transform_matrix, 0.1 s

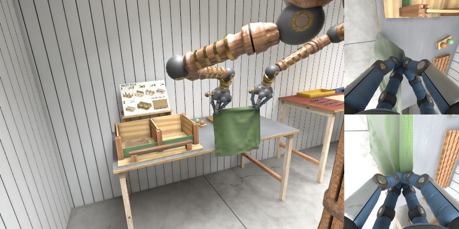R 690 -153 292, 42 -1 -91, 63 -72 30, 2, tips 0 -11 181, 8 1 179, 1 11 184, -10 -3 184. L 704 161 304, 42 0 -91, 65 70 30, 0, tips 0 11 182, 12 0 182, 0 -6 182, -14 3 175. Base. Camera -406 814 683, 92 -27 -30, -30 -95 -7
right matrix: 0.654 0.628 0.422 0.690 0.697 -0.717 -0.011 -0.153 0.296 0.301 -0.907 0.292; gripper: 0.002; thumb: 0.000 -0.011 0.181; index: 0.008 0.001 0.179; middle: 0.001 0.011 0.184; ring: -0.010 -0.003 0.184
left matrix: -0.634 0.650 0.419 0.704 0.716 0.699 -0.002 0.161 -0.294 0.299 -0.908 0.304; gripper: 0.000; thumb: 0.000 0.011 0.182; index: 0.012 0.000 0.182; middle: 0.000 -0.006 0.182; ring: -0.014 0.003 0.175
base: 0.000 0.000 0.000

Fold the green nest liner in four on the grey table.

right matrix: 0.653 0.629 0.423 0.707 0.697 -0.717 -0.010 -0.152 0.296 0.301 -0.906 0.291; gripper: 0.000; thumb: 0.000 0.027 0.153; index: -0.037 0.000 0.140; middle: 0.000 -0.046 0.139; ring: 0.047 0.000 0.139
left matrix: -0.632 0.650 0.422 0.722 0.716 0.698 -0.003 0.161 -0.296 0.300 -0.907 0.303; thumb: 0.000 -0.027 0.153; index: -0.040 0.000 0.139; middle: 0.000 0.046 0.140; ring: 0.019 0.000 0.148
